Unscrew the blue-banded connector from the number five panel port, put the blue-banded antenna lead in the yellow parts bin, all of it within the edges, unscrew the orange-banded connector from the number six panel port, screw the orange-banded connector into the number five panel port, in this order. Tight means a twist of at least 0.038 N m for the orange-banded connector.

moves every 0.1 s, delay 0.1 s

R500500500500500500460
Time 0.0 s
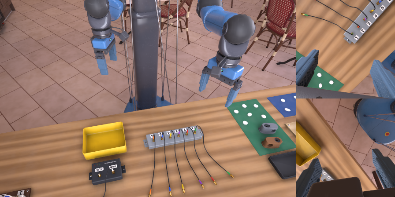C546 R461616408503600496520503598094e462582486 L557617365494599491434503575094e562573449

R502501499499498500460 L503500501498500500500
R505503497498495499460 L508499502496500499500
R512506493497488499500 L516499504492500497500
R519509488494481499460 L526500506487499496500
R525513482491474499460 L532499507484499495500
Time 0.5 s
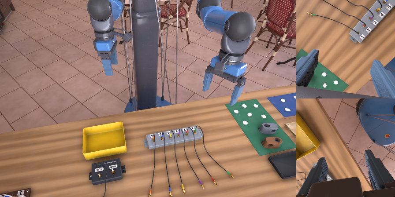C546 R465618405504600493507507600063e461581487 L562617366497598482434512574094e563576453

R529516479489469499463 L533498508483499495500
R532517477488467500500 L527498506486499496500
R533517477487466501500 L518499504491500497500
R533517476486466502500 L509500501495500498500
R533518476485467503500
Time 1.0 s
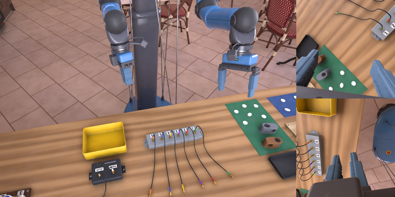C546 R482627394513596477449527582019e455582485 L577616370504591459435534568094e565583470

R533518476484467504500 L500500500
R533517477484467506500
R534516477483468507500
R533516477483469508500
R530515479484472508500
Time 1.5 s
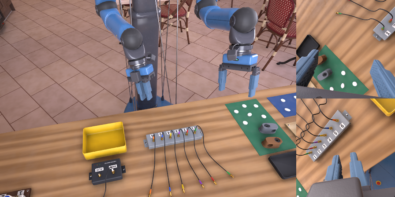C546 R501637381523589460410535527019e453584477 L577616370505590458435535567094e565583472

R526512481485476508500
R519509486488482506500
R512506492493489504500
R506502496496494502500
hold
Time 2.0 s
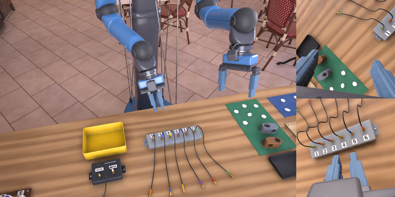C546 R512643373528582451404525487019e454585471 L577616370505591458435535567094e565583472

R500500500
hold
hold
R500500497502500501500
R500501493506500504500
R502503485514501508500
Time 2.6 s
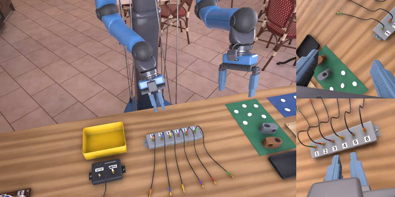C546 R512643373528583451404525486019e455585469 L577616370505591458435535567094e565583472

R504504475522501512500
R504504469526501514500
R504505469527501515500
R503509476522500512500
R501517486513500507500
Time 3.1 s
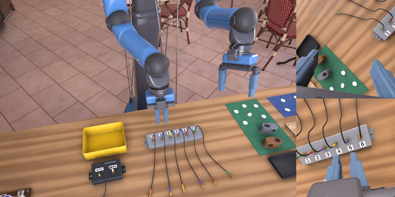C546 R514646360507599488400506494019e472583438 L577616370505591458434535567094e565583472

R500522496506504503500
R499522500501509501500
R499518501499518500500
R500514501500530500500
R501511499500539500500
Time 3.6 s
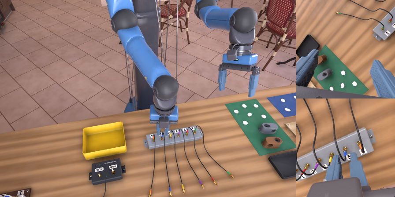C546 R514656356500600500400500510019e479578425 L577616370505590458435535567094e565583472

R501510499500542500500
R500510500500543500500
R500510500499544500500
R500509501499541500500
R500509501500536500500
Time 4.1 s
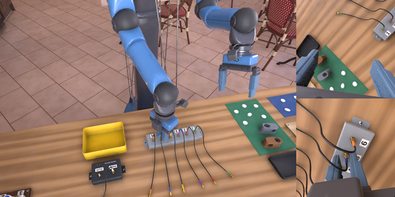C546 R514663355500600500438500578019e480576422 L577617370505591458434535567094e565583472

R500507500500527500500
R500505500500517500500
R500503500500509500500
R500501500500504500500
hold
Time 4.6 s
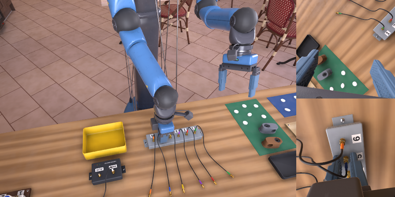C546 R514666356500600500478500598019e481575421 L577616370505591458434535567094e565583472

hold
hold
hold
hold
hold
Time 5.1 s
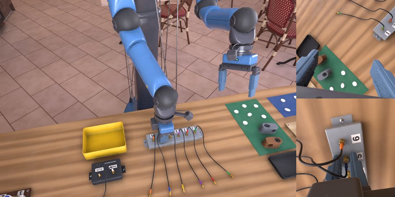C546 R514666356500600500479500598019e481575421 L577616370505591458434535567094e565583472

hold
hold
hold
hold
R500500500500500500481
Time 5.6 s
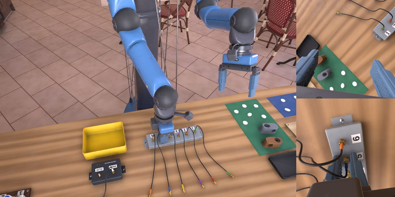C546 R514666356500600500479500598019e481575421 L577616370505591458434535567094e565583472

hold
hold
hold
hold
R500499500
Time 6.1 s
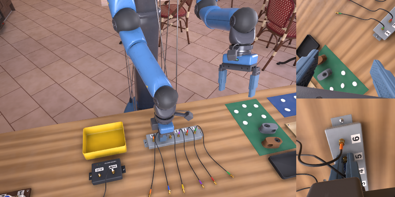C546 R514666356500600500479499598008e481575421 L577616370505591458434535567094e565583472

R500499500500496500500
R500499500500483500500
R500499500500469499500
R500499500500459499500
R500499500499454500500
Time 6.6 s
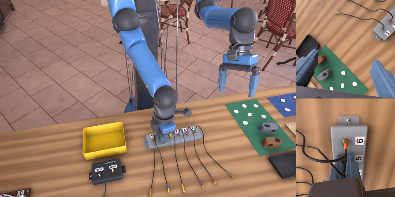C546 R514666356500600501455499589008e481576421 L577616370505591458434535567094e565583472

R500499500499453500500
R500499500500452500500
R500499500500452500500
R500499500500453500500
R500499500500453500500
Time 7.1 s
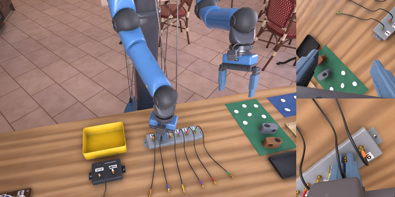C546 R514666356500600500402500519008e481576421 L577616370505591458435535567094e565583472

R500499500500452500500
R500499500500452500500
R500499500500452500500
R500499500500452500500
R500499500500452500500
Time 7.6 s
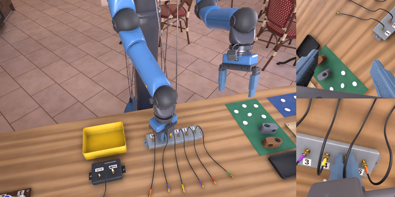C546 R514666356500600500425500434008e481576421 L577616370505591458435535567094e565583472

R500499500500452500500
R500499500500453500500
R500499500500458500500
R500499500500466500500
R500499500500481500500
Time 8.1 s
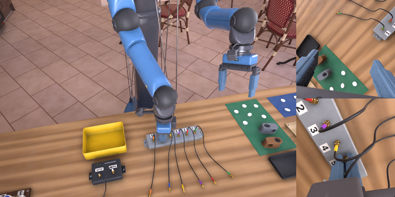C546 R514666356500600500504500400008e481576421 L577616370505591458434535567094e565583472

hold
hold
hold
hold
hold
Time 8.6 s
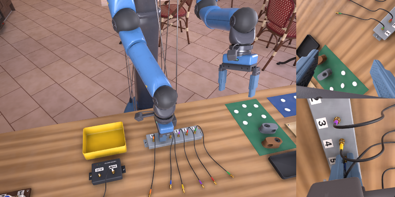C546 R514666356500600500521500402008e481576421 L577616370505591458434535567094e565583472

R500498500
hold
hold
hold
R500498500500500500510
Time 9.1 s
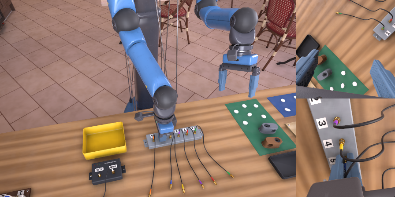C546 R514666356500600500521500402008e480576421 L577616370505591458434535567094e565583472

R500498500500500500506
hold
hold
hold
hold
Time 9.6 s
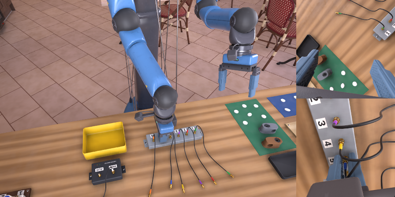C546 R514666355500600500521500402014e481576421 L577616370505591458434535567094e565583472

R500500501500505500500
R500500501500520500500
R500500501500536500500
R500500500500547500500
R500500500500552500500
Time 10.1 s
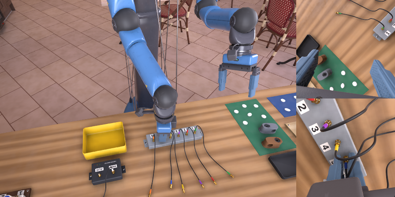C546 R514666356500600500491500400014e480576421 L577616370505591458434535567094e565583472

R500500500500554500500
R500500500500554500500
R500499500500554500500
R500499501500555500500
R500500501500555500500
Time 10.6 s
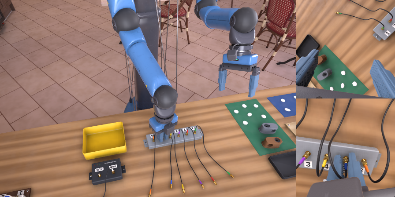C546 R514666356500600500410500456014e480576421 L577616370505591458434535567094e565583472

R500500500500554500500
R500500500500554500500
R500500500500554500500
R500499500500554500500
R499499500500553500500
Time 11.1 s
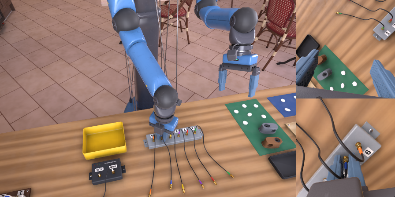C546 R514666356500600500417500556014e481576421 L577616370505591458434535567094e565583472

R499500500500547500500
R500500500500537500500
R500500500500520500500
hold
hold
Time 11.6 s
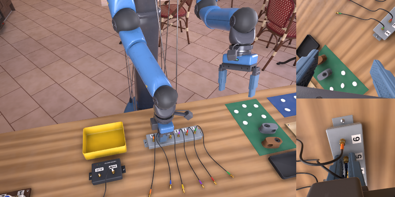C546 R514666356500600500479499598014e481576421 L577616370505591458434535567094e565583472

hold
R500499501500500500493
hold
hold
hold
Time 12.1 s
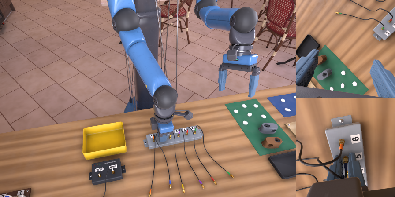C546 R514666356500600501479499598014e480576421 L577616370505591458434535567094e565583472

R500500500
hold
R500500500499499500497
R500500500500486500500
R500500500500469500500
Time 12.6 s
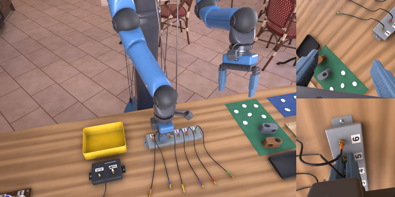C546 R514666356500600500478500598008e480576421 L577616370505591458434535567094e565583472

R500500500500457499500
R500500501500449500500
R500500501500446500500
R500500501500446500500
R500500501500446500500
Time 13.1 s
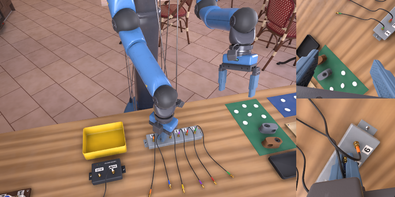C546 R514666356500600500413500550008e480576421 L577616370505591458434535567094e565583472

R500500501500446500500
R500500501500446500500
R500500501500445500500
R500500501500446500500
R500500501500446500500
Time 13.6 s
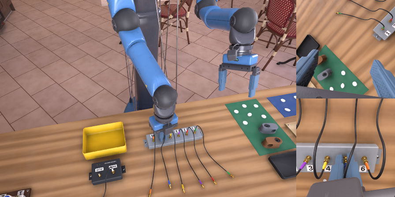C546 R514666356500600500413500450008e480576421 L577616370505591458434535567094e565583472

R500500501500446501500
R499500501500446501500
R499500501500450500500
R500500500500457500500
R500500500500473500500
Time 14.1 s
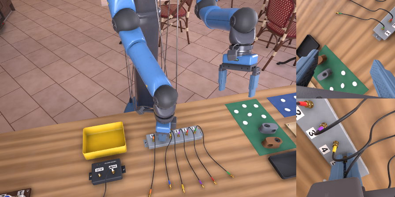C546 R514666356500600500497500400008e480576421 L577616370505591458434535567094e565583472

R500500500500490500500
hold
hold
hold
R499500500500500500506
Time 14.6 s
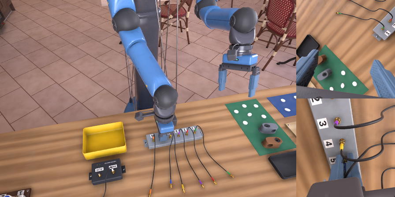C546 R514666356500600500521500402008e481576421 L577616370505591458435535567094e565583472

hold
hold
hold
R500500500
hold
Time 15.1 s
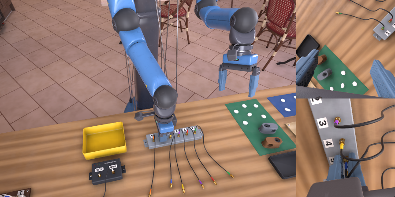C546 R514666356500600500521500402014e480576421 L577616370505591458434535567094e565583472

R501499500500508500500
R500499500500524500500
R500500500500539500500
R500500501500549500500
R500499500500553500500
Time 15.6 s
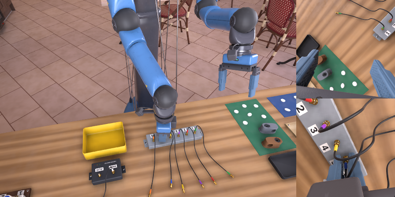C546 R514666356500600500487500401014e480576421 L577616370505591458434535567094e565583472

R500500500500554500500
R500500500500554500500
R500500501500554500500
R500499500500554500500
R500499500500554500500
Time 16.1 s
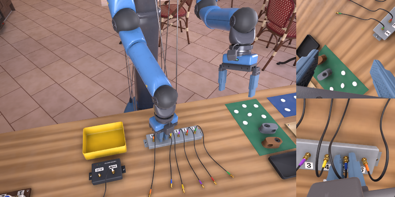C546 R514666356500600500408500461014e480576421 L577616370505591458434535567094e565583472

R500500500500554500500
R500500500500554500500
R500500500500554500500
R500500500500554500500
R500500500500552500500
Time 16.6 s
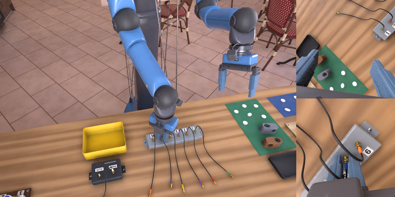C546 R514666356500600500420500560014e481576421 L577616370505591458434535567094e565583472

R500499500499546500500
R499499501499534500500
R499500501500517499500
R500500500
R501500500500500500500
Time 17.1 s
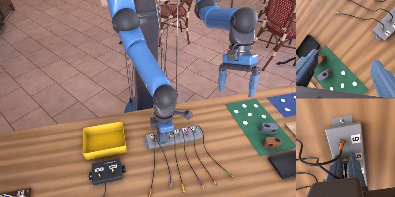C546 R514666356500600500479500598014e480576422 L577616370505591458434535567094e565583472

hold
R500499500
hold
R499500500500500500493
hold
